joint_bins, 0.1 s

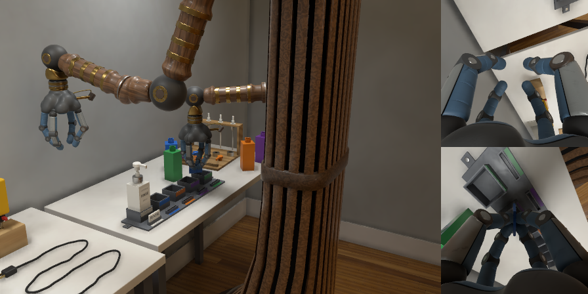R joints -20 -14 -7 100 -2 -86 -70, 375 -70 109, 0 0 -100, -13 99 0, 8, tips 0 -14 178, 14 1 178, 1 14 178, -14 -1 178. L joints 30 13 -20 95 5 -107 17, 614 363 281, 0 0 -100, -91 -43 0, 50, tips 0 35 178, 34 0 179, 0 -35 179, -35 0 179. Torso joints 688. Base. Camera -549 1271 698, 49 -82 -30, -86 -52 0

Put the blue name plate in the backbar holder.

121 132 120 123 127 128 124 0 128 128 128 128 128 128 128 128 128 128 128 128 128 128 128 128 128 128 128 66 128 128 128 128 128 128 128 128 128 128 128 128 128 128 128 128
